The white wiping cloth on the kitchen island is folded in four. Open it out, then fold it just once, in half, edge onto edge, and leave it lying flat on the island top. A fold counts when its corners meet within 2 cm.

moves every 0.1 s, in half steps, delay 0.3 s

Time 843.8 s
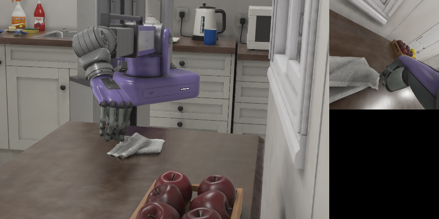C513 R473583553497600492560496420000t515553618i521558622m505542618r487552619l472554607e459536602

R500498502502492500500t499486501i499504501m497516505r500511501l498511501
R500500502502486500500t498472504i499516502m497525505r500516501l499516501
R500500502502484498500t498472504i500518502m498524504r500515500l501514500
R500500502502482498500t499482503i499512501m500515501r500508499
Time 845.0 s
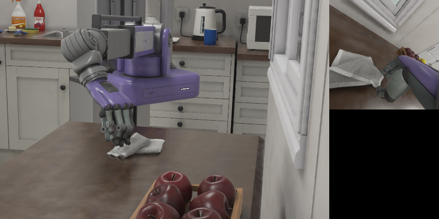C513 R473585554501600496581497441035t514522622i522573624m503571624r487571619l472573608e453537594

Rm501500500
hold
hold
R502504500
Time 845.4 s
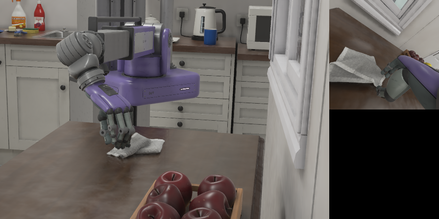C513 R473586554502600497584497446033t515523622i521571623m503571623r487571619l472573608e452538592

R503512497
R503516497
R500514500
R500510502
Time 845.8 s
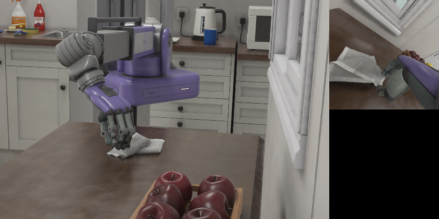C513 R473588554502600497584497446032t515524622i521571623m504571623r487571619l472573608e452540592

R500508502i500502500r500499500
R500504502t501506499i500499500m500498500r500496500l500497500
Rt501511498i500496500m500497499l500495500
Rt501513497i500494500m500496499
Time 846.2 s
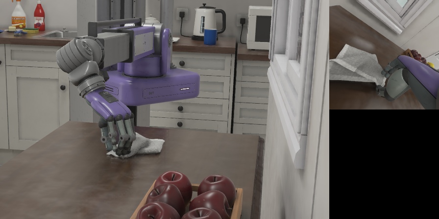C513 R474590553502600497584497446032t515524622i521572623m504571623r487571619l472573608e452542592

Rt500507498r500497500l500497500
Rt500501500m500497500r500496500l500497500
Rt499498501l500496500
Rt499496502i500501500r500497500
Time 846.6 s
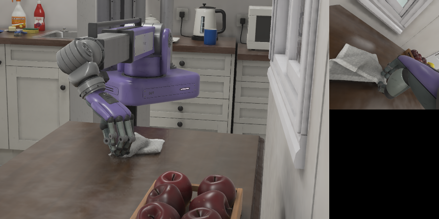C513 R473591553502600497584497446015t516536619i521567623m504567622r487566619l472568608e452542592

hold
Rl500499500
Rr500499500l500499500
Rt500498500
Rt501503499i500498500m500498500
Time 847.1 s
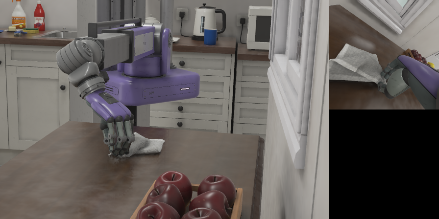C513 R473591553502600497584497446019t515532621i521567623m504566622r487562619l472564608e452542592

Rt502513495i500492498m500495499
Rt503523491i500487497m500493498
Rt503522490i500487497m500493498r500499500l500499500
Ri500490497m500495498r500498500l500498500
R500496502i499488497m500495499r500497500l500497500
R500490500t502514493
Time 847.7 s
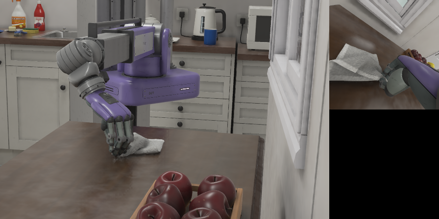C513 R473591553502600497584497446000t517546617i521561622m504559621r487562619l472563608e452542592

R502482500i499487497m500495499r500498500l500498500
R502478500t502516492i500486496m500495499r500497500l500497500
R504476501m500494498
R504476499t502518491i500484495m501493498r500497500l500497500
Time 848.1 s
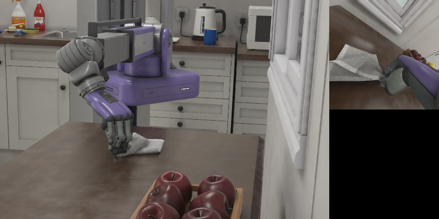C513 R474589553502600497584497446000t517546617i520560622m504557621r487559619l472560608e452541591

R504476499
R502480500t502518491r500498500l500498500
R500488502t501519490i498483494m500493497r500498500l500498500
hold
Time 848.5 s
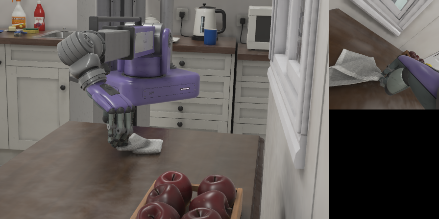C513 R474584553502600497584497446000t518546618i522561622m505556622r487555619l472557607e453537591

hold
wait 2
R502510498
R501520496
R501528494
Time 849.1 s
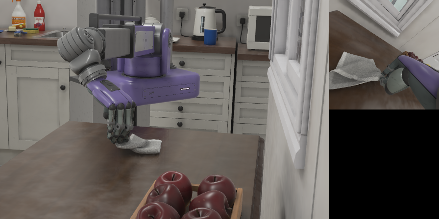C513 R474583553502600497584497446000t517547618i520561622m504556622r487553619l472555607e453536591

R501526496
R502516498
R500504500
hold
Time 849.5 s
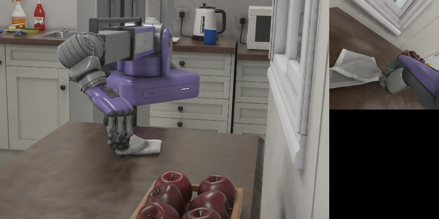C513 R474589552502600497584497446000t517547618i520561622m504556622r487553619l472555607e453540590

hold
Rt502515492i500484495m501495497r500501500l500501500
Rt500501499i500494499m500502500r500508501l499507501
Rt498484503i500505500m500511501r500516501l500513501
Rt498478504i500508500m500514501r501512500l501514500
Rt498479503i500510500r501508499
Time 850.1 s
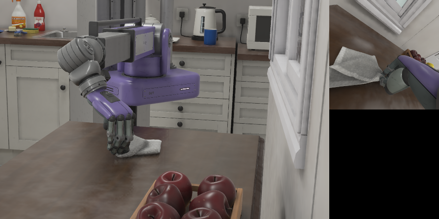C513 R474589551502600497584497446000t517547618i521561623m504556622r487554620l472556607e453541590

Rt499490502i500505500r500504499l501505500
hold
hold
R500494502t500501500l500501500
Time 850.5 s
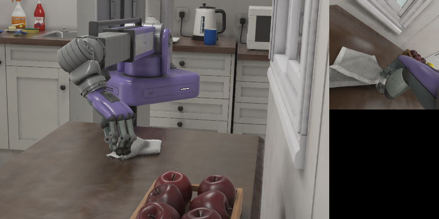C513 R474589551502600497584497446029t515526622i521570623m504570623r488568620l473570608e453541590

R500484502
R502472508500498502500
R505462521500494502500
R510466539498490500500
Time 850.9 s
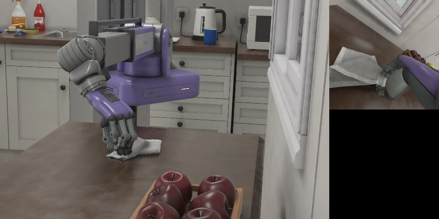C513 R474588551502600497584497446031t515525622i521570623m504570623r487570619l473572608e453540590

R514478554498486500500
R517490560498484502500
R518496562498482502500
R518500562498482502500
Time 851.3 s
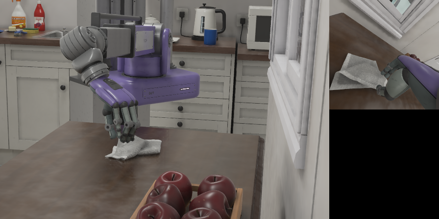C513 R476582558501600496587497451030t515525622i521570623m504570623r487570619l473572608e454535595

R518502564498482500500
R518502564498484500500
R518502562498484502500
R515502548498486502500
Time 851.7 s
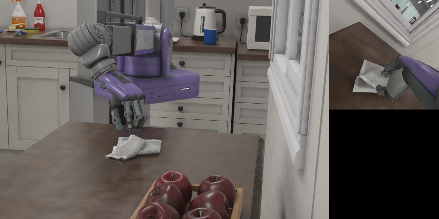C513 R480582572500600494593498464030t515525622i521570623m504570623r487570619l473572608e457535605

R507500525
hold
R500498500
hold
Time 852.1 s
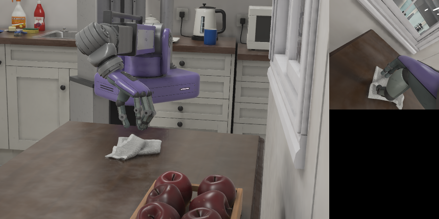C513 R482583580499600493596498471030t515525622i521570623m504570623r487570619l473572608e459535613

R500502500
R496516499
R492530500500500502500
R494530499
R498520500
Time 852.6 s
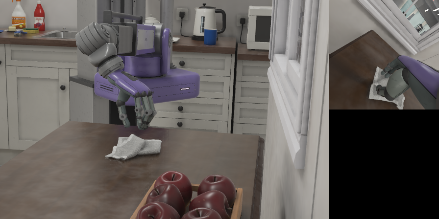C513 R482583580499600493596499471030t515525622i521570623m504570623r487570619l473572608e459536612

R500510500
R500506502
hold
hold
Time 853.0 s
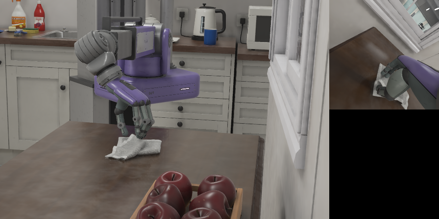C513 R481589580499600493596499471030t515525622i521570623m504570623r487570619l473572608e459540612

hold
Rt500504500i500495500m500497500r500497500
Rt500506500i500494500m500495500r500495500l500498500
Rt500506500i500493500m500495500r500495500
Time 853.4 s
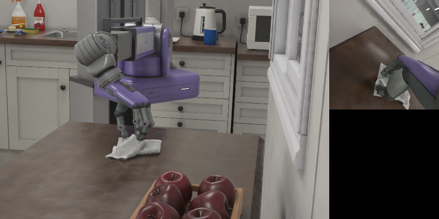C513 R481589580499600493596499471030t515525622i521570623m504570623r487570619l473572608e459541612

Rt500505500i500493499m500495500r500495500l500498500
Rt500505500i500494499m500495500r500495500l500497500
Rt500505500i500495499m500495500r500495500
Rt500505500i500495499m500495500r500495500
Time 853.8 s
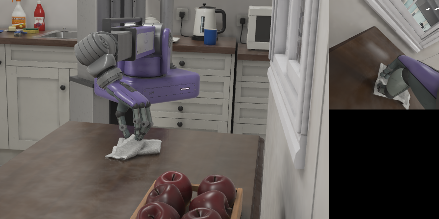C513 R481589580499600493596499471017t515531622i521562623m504565623r487565619l473570608e459540612

Rt500504500i500495499m500495500r500495500l500497500
Rt500505500i500496499m500495500r500495500
Rt500505500i500496499m500494500r500495500l500496500
Rt500505500i500496499m500494500r500495500l500494500
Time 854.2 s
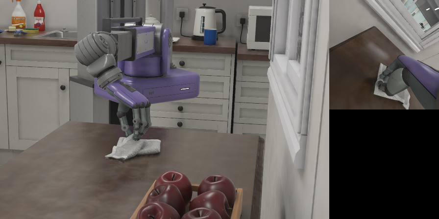C513 R481589580499600493596499471005t515537622i521555621m504559623r487558619l473567608e459540612

Rt500506499m500494499r500495500l500493500
Rt500507499i500496499m500494500r500495500l500493499
Rt501504498i500499499m500497499r500496500l500493499
Rt502515493i499493497m500495497l500492499
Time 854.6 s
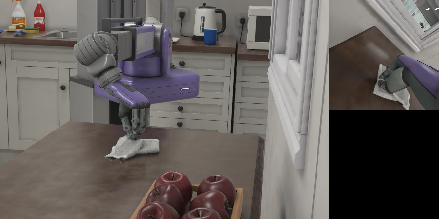C513 R481589580499600493596499471000t515540623i521553621m504553624r487552620l472560608e459540612

Rt504527487i499487495m501492495
Rt505534482i498484493m501489495
hold
R500498500i496485493
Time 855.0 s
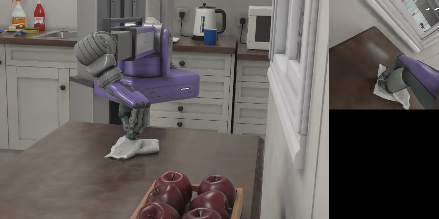C513 R481589580499600493596499471000t515541623i522552620m504552623r487548620l472551606e459540612

R500494500m502488494
R500490500t505532482i496484493
R502484502
R506480501
R508478500
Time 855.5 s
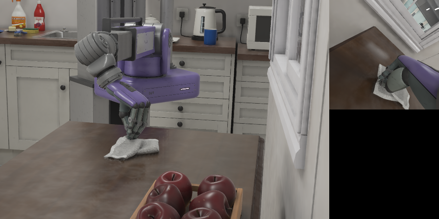C513 R481589579499600493596499471000t515543622i522552620m507552624r487548620l472550606e459540612

R506478499
R506478499
R506480499
R506480499
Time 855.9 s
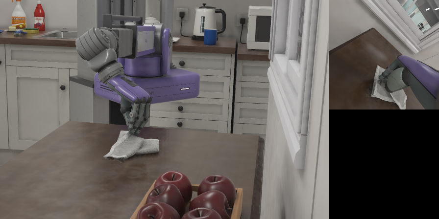C513 R482585579499600493596499471000t516543622i522552620m508552624r487548620l472550606e460536612

R504482499
hold
R500496502
hold
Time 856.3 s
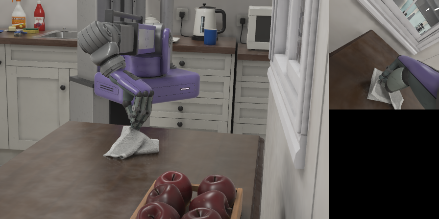C513 R484581579499600493596499471000t516543622i522552620m508552624r487548620l472550606e461533611

hold
R511486495500504502500
R522470489501510504500
R535456480501516504500
R544450474501520506500
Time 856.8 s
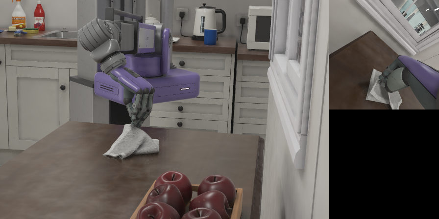C513 R484580579498600493596500470000t516543622i522552620m508552624r487548620l472550606e461532611

R548452467501522504500
R549460461500522502500
R547468455500520500500
R551476450500520500500
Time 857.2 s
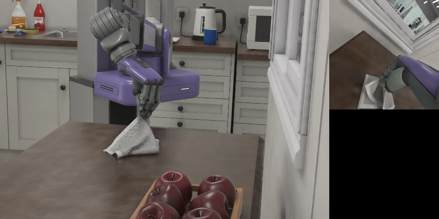C513 R491571574494600495592503460000t516543622i522552620m508552624r487548620l472550606e471524609

R553486450500524500500
R553496450498528498500
R552508448498532498500
R548516447498534500500
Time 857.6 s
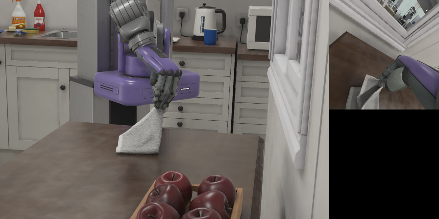C513 R501566565493600497585504447000t516543622i522552620m508552624r487548620l472550606e481519602

R541526444498536500500
R535532443498536500500
R522536442498536500500
R510538441498534500500
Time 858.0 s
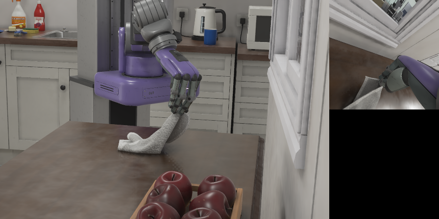C513 R512568553492600498570504429000t516543622i522552620m508552624r487548620l472550606e493522595

R494542442500534498500
R483544442500534500500
R472548449498534500500
R468546456498532500500
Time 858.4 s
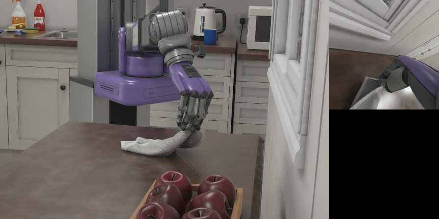C513 R516577540492600500548504412000t516543622i522552620m508552624r487548620l472550606e500528587

R468540468498526500500
R475528479498518500500
R486514491498510500500
hold
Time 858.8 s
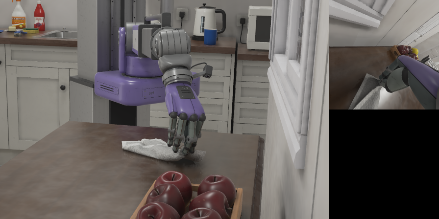C513 R510586530493600502528504404000t516543622i522552620m508552624r487548620l472550606e499536580

hold
hold
hold
Rt504531483m497488494
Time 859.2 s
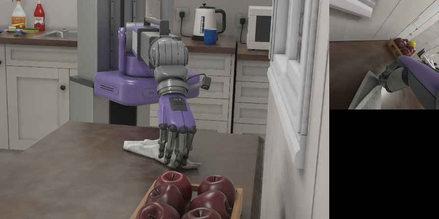C513 R508588529493600501523503403000t516543622i522552620m508552624r487548620l472550606e499538579

Rt502520489i498491496m496495496r500505501l499505501
Rt500499497i499505501m497506499r500513501l498511502
Rt500484500i501516503m499515500r499523501l500517502
Rt501482500i500518503m500517499r500515499l501515501
Rt500484500i499514501
Rt500493500i499505500m499505499r501503499l501505500
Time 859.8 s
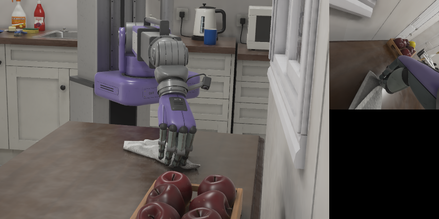C513 R508588529493600501523503403005t515539621i522558622m505559624r487561621l471561608e499538579

Rt500499500l500503500
R500496502i500499500l500502500
R500486502
R499474504
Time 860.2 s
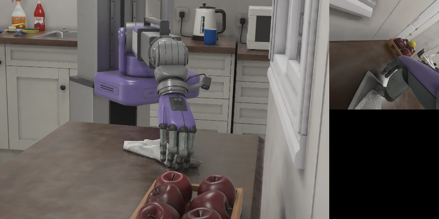C513 R508588529493600501523503403031t515524622i521571623m504571623r488570620l472571608e499538579

R498464517500506500500
R497460531500514500500
R495470550498524500500
R493486561496530501500
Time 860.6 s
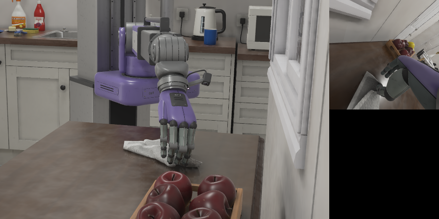C513 R508583530493600502521503402030t515525622i521570623m504571623r488571620l472572608e499535580

R494496565496534501500
R494500565498534500500
R494502565498534500500
R494502567498532500500
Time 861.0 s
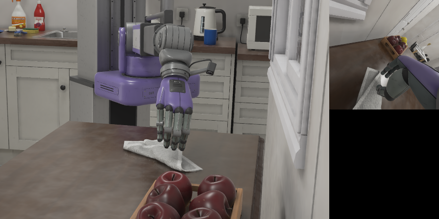C513 R507581541493600501502501400030t515525622i521570623m504571623r488571620l472572608e503532593

R492502567498534500500
R493502561498532500500
R496502540498520500500
hold
